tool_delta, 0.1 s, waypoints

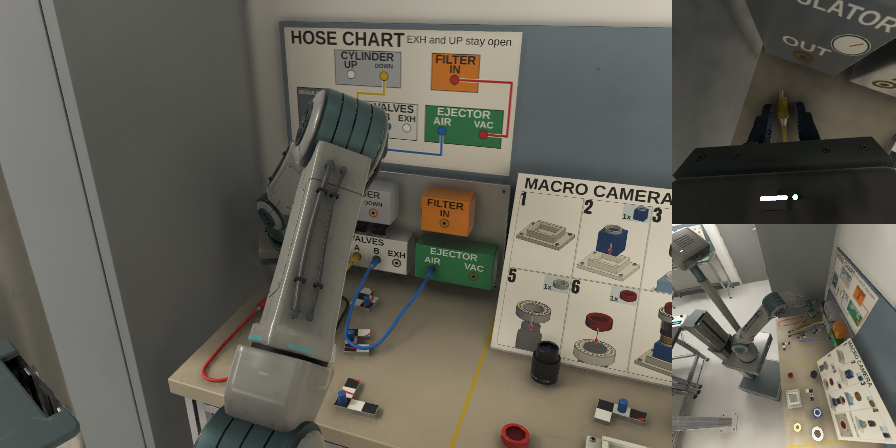R -110 622 1060, 1 90 44, 100 0 0, 29. Base. Camera 1490, -2 43 90, 100 4 0

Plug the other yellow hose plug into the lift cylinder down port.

R500499502 B500500500
